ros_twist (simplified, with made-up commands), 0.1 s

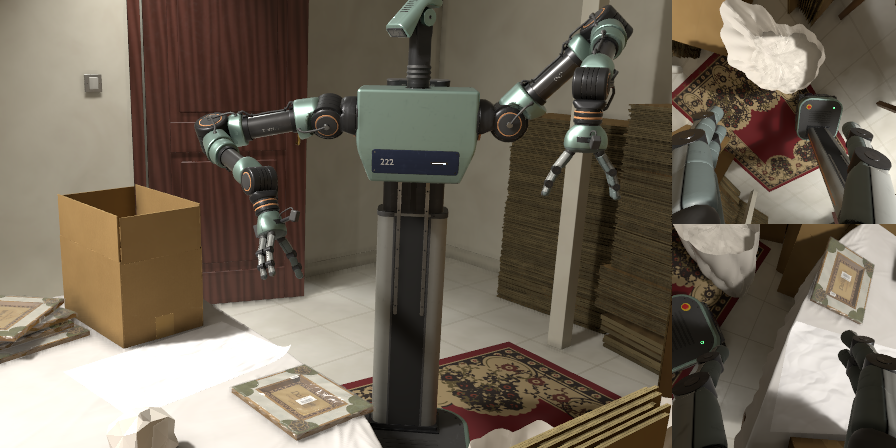R 436 -307 164, 41 34 -85, 89 -37 28, 124, tips 0 -71 146, 12 70 147, -12 70 147. L 416 357 387, 1 1 -100, -1 -100 -1, 126, tips 0 75 145, 12 -74 147, -12 -74 147. Camera 2016 -19 679, -97 -10 -24, -11 99 3

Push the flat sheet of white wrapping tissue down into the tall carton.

right_twist: {linear: {x: 0.025, y: -0.152, z: -0.185}, angular: {x: -0.04, y: -0.37, z: -0.04}}
right_gripper: {position: 0.124}
right_thumb: {thumb_x: 0.000, thumb_y: 0.000, thumb_z: 0.000}
right_index: {index_x: 0.000, index_y: 0.000, index_z: 0.000}
right_middle: {middle_x: 0.000, middle_y: 0.000, middle_z: 0.000}
left_twist: {linear: {x: 0.000, y: 0.000, z: 0.000}, angular: {x: 0.00, y: 0.00, z: 0.00}}
left_gripper: {position: 0.126}
left_thumb: {thumb_x: 0.000, thumb_y: 0.000, thumb_z: 0.000}
left_index: {index_x: 0.000, index_y: 0.000, index_z: 0.000}
left_middle: {middle_x: 0.000, middle_y: 0.000, middle_z: 0.000}
